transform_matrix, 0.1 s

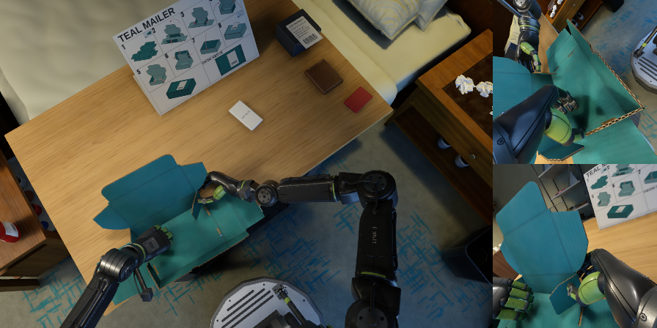R 541 -90 59, 12 89 -44, 99 -12 3, 19, tips 16 34 122, 21 68 124, 4 68 124, -12 68 122, -27 70 109. L 486 98 24, 17 20 -97, -3 98 19, 38, tips 15 -20 124, 21 -72 126, 4 -74 125, -13 -75 122, -28 -77 109. Base. Camera 264 -67 1125, 25 -18 -95, -58 -81 1
right matrix: 0.028 0.992 0.122 0.541 0.437 -0.122 0.891 -0.090 0.899 0.028 -0.437 0.059; gripper: 0.019; thumb: 0.016 0.034 0.122; index: 0.021 0.068 0.124; middle: 0.004 0.068 0.124; ring: -0.012 0.068 0.122; little: -0.027 0.070 0.109
left matrix: -0.984 -0.027 0.174 0.486 0.008 0.981 0.196 0.098 -0.176 0.194 -0.965 0.024; gripper: 0.038; thumb: 0.015 -0.020 0.124; index: 0.021 -0.072 0.126; middle: 0.004 -0.074 0.125; ring: -0.013 -0.075 0.122; little: -0.028 -0.077 0.109
base: 0.000 0.000 0.000

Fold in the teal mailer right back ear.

right matrix: 0.040 0.992 0.117 0.536 0.438 -0.122 0.891 -0.084 0.898 0.016 -0.440 0.054; gripper: 0.013; thumb: 0.016 0.036 0.122; index: 0.021 0.063 0.123; middle: 0.004 0.065 0.124; ring: -0.012 0.065 0.122; little: -0.027 0.067 0.109
left matrix: -0.985 -0.029 0.168 0.485 0.008 0.977 0.215 0.101 -0.170 0.213 -0.962 0.013; gripper: 0.048; thumb: 0.015 -0.019 0.124; index: 0.022 -0.092 0.126
